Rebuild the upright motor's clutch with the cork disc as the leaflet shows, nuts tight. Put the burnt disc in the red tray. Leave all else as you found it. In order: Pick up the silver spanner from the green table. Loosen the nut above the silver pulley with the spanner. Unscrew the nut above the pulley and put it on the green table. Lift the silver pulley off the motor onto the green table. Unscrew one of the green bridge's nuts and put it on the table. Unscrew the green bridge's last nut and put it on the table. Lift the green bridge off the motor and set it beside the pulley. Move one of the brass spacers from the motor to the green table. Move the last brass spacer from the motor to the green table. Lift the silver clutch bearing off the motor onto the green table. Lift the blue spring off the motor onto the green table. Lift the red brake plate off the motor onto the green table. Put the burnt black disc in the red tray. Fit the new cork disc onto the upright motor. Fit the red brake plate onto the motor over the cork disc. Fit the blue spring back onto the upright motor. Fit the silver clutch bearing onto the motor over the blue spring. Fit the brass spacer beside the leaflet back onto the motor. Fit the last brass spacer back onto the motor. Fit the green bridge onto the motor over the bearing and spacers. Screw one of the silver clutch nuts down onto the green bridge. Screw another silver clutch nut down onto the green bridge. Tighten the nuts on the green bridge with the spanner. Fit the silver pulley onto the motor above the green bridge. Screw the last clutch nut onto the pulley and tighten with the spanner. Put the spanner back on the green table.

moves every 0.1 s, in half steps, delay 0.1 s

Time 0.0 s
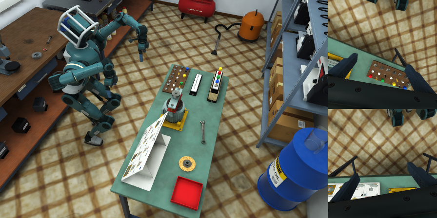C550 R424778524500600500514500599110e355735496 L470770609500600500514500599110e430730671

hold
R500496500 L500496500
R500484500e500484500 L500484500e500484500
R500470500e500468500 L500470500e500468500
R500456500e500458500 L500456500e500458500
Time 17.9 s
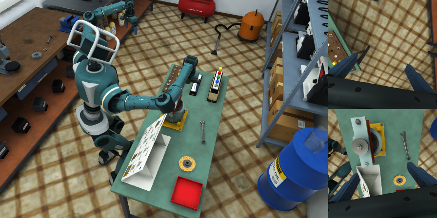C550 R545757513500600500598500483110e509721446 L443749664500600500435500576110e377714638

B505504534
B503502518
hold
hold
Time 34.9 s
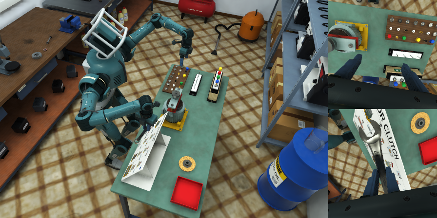C550 R484767438500600500587500451017e413728422 L543756575500600501544499590087e496711635

L467530384500514500460e524496425
L467532380500514500460e523500417
L471536381498516500500e521504411
L474538385498516500500e517508411
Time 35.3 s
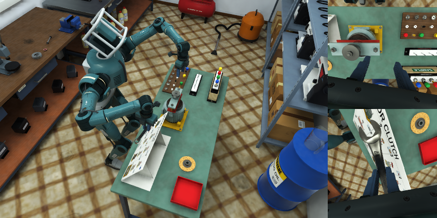C550 R484767438500600500587500451017e413728422 L536763549500600501553499585051e501710618

L476542395498514500500e513516413
L481544409500514500500e510520421
L486540435500514500500
L492532462498510500500
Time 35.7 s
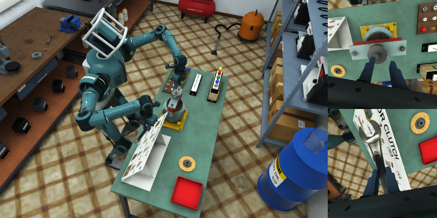C550 R484767438500600500587500451017e413728422 L531772528499600501563500578033e504713599

L497518484498506498500
L500506496
hold
hold
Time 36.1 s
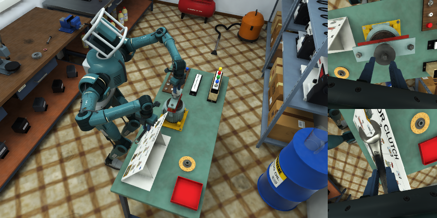C550 R484767438500600500587500451017e413727422 L531775525500600500566500576033e505715595

hold
hold
L498512506500496502500
L497526512500492502500
L499530510500492500500
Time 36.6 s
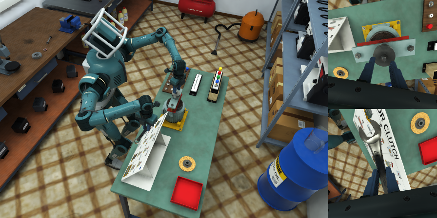C550 R484767438500600500587500451017e413727422 L530777526500600500564500577033e505716596

L498524504500496500467
L498514500
hold
hold
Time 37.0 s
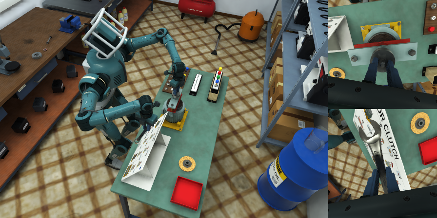C550 R484767438500600500587500451017e413727422 L530781527500600500562500579017e507717597

L500500500
hold
L500500500500498500500
L500500500500482500500
L500500500500464500500
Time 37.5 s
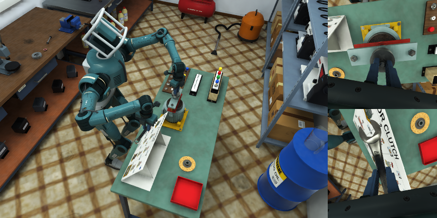C550 R484767438500600500587500451017e413727422 L530781527500600500558500582016e506717597

L500500500500452500500
L500500500500450498500e492484494
L500500500500448498500
L500500500500450500500
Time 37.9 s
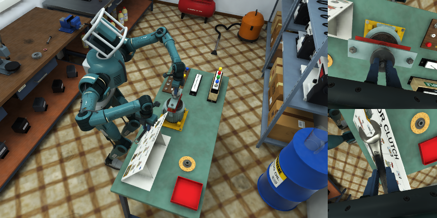C550 R484767438500600500587500451017e413727422 L530781527500600500530500596016e506716597

L500500500500468500500
hold
hold
L500500500500454500500
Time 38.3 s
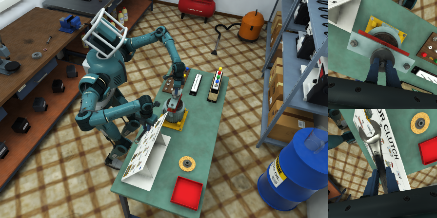C550 R484767438500600500587500451017e413727422 L530781527500600500511500599016e505714596

L500500500502408500500e487480491
L500500500502388500500
L500498500502388498500
L500498500502388498500e481474487
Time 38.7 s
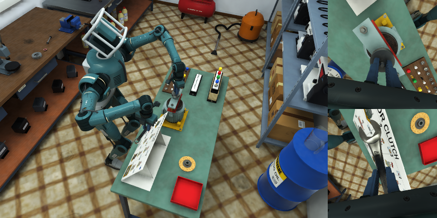C550 R484767438500600500587500451017e413727422 L530781527500600500449500586016e503711595

L500498500500386500500e490484493
L500498500500388500500e496494496
L500498500500388500500e500500500
L500498500500388498500e502502500
